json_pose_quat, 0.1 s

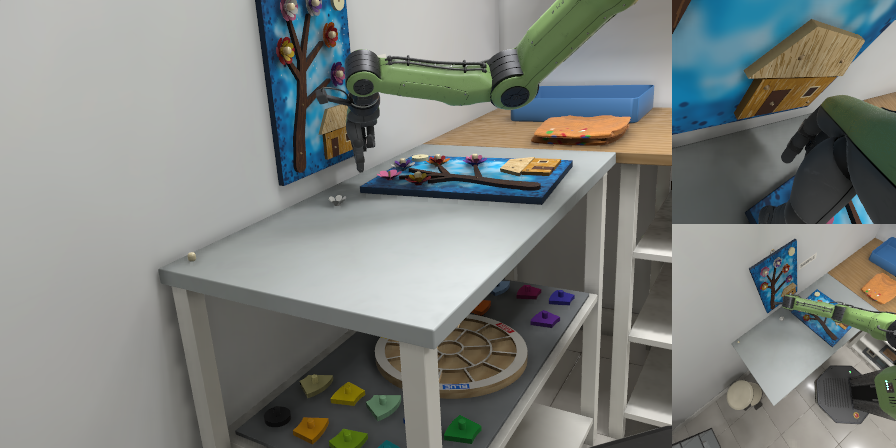R 462 -552 63, 0 0 -100, -23 -97 0, 30, tips 15 15 124, 15 78 125, 6 44 75, -10 40 66. Base. Camera 826 733 379, -22 -92 -32, -96 26 -10
{"arm": {"position": [0.462, -0.552, 0.063], "rotation": [0.001, 0.993, -0.117, 0.002], "gripper": 0.030, "thumb": [0.015, 0.015, 0.124], "index": [0.015, 0.078, 0.125], "middle": [0.006, 0.044, 0.075], "ring": [-0.010, 0.040, 0.066]}, "base": [0.000, 0.000, 0.000]}

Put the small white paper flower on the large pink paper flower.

{"arm": {"position": [0.462, -0.551, 0.063], "rotation": [0.002, 0.993, -0.117, 0.001], "gripper": 0.031, "thumb": [0.015, 0.016, 0.124]}, "base": [0.000, 0.000, 0.091]}
